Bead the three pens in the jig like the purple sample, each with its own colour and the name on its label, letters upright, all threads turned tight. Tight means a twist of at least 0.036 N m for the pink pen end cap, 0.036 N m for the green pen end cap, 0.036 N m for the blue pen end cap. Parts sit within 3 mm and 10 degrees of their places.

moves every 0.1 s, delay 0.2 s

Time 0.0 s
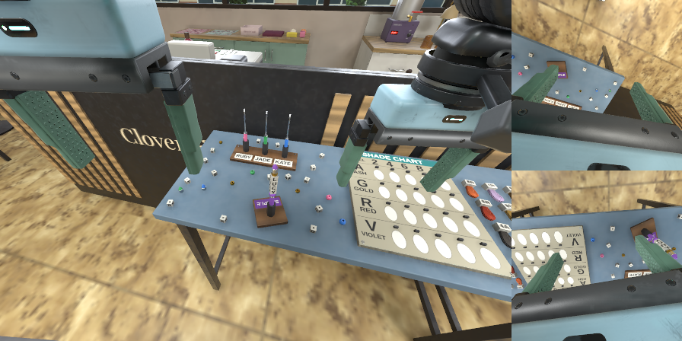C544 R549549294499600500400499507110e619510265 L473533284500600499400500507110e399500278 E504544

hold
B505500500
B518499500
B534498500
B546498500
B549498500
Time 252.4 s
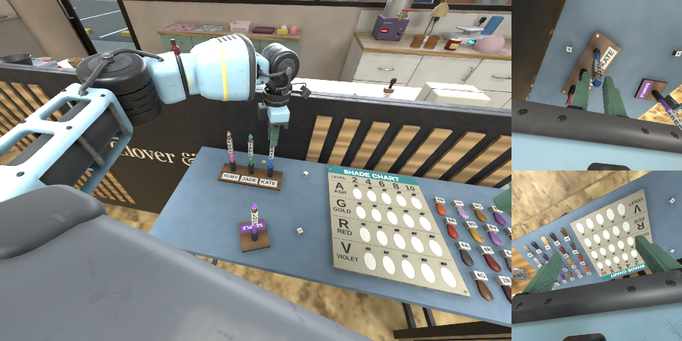C547 R599552277500600501408500538110e638524216 L516592363500600499524499403020e447535328 E522547

L500500500500492500500
L500501500500530500500
L500501500500547500500
L500501500500551500500
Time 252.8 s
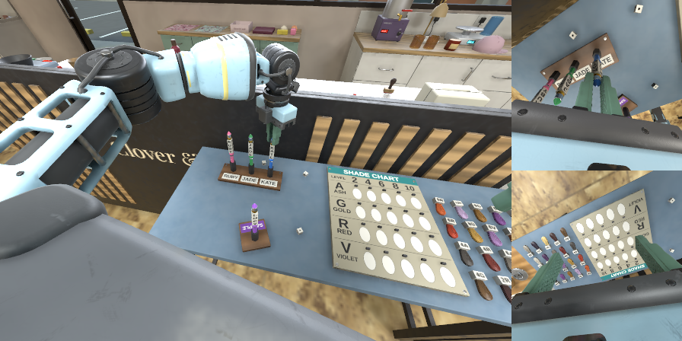C547 R599553278500600501408500538110e638524217 L516592363500600500555500416013e447534328 E522547

L500501500500551500500
L500502500500551500500
L500502500500550500500
L500502500500550500500
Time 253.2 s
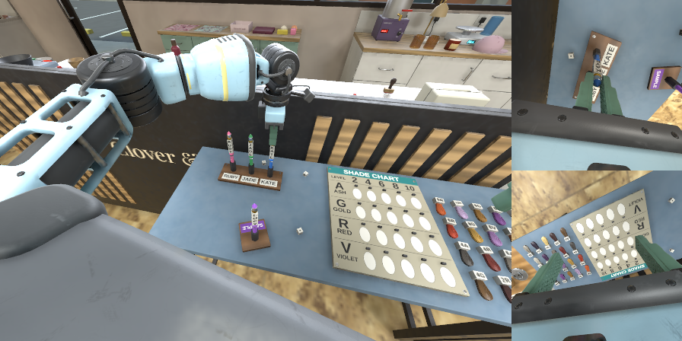C547 R599553278500600501408500538110e638524217 L516592363500600500471500404012e447535328 E522547

L500502500500550500500
L500502500500550501500
L500502500500551501500e501499500
L500502500500550500500
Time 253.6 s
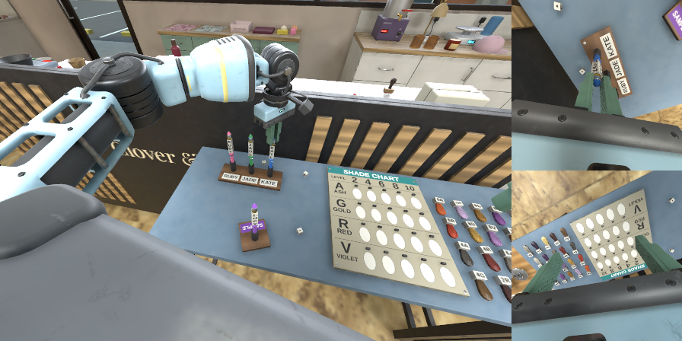C547 R599553278500600501408500538110e638524217 L516592363500600500413500451012e447537328 E522547

L499502499500550500500
L499502500500549500500
L500502500499539501500
L500502499500526501500
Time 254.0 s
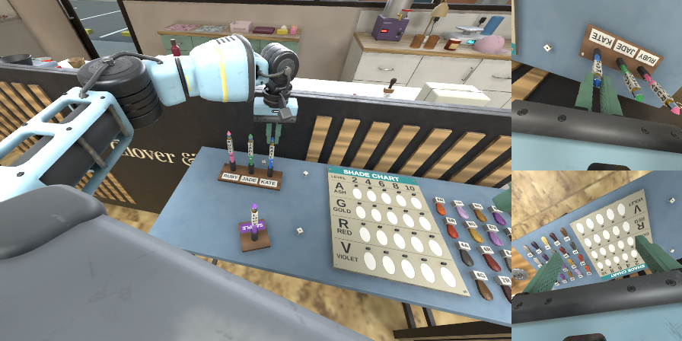C547 R599552278500600501408500538110e638524216 L516591363500600500401500515012e446536328 E522547

L499502499500514500500
L499502500
hold
hold
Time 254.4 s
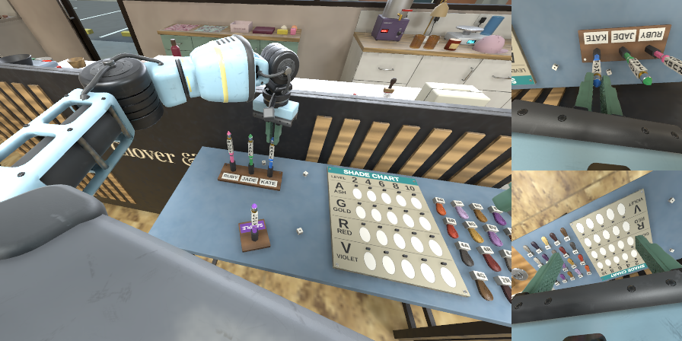C547 R599552278500600501408500538110e638524216 L516591363500600500412500548012e446537328 E522547

L499502500500511501500
L499502500500523501500
L499502500500527500500
L499502500500525500500
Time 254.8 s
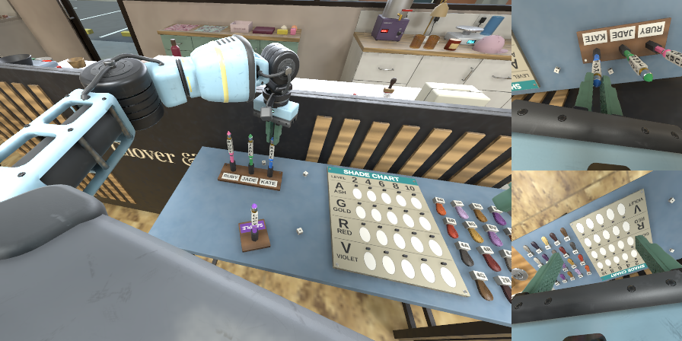C547 R599553278500600501408500538110e638524217 L516591363500600500419500558012e447537328 E522547

L499502500500515501500
L499502500500505501500
hold
hold
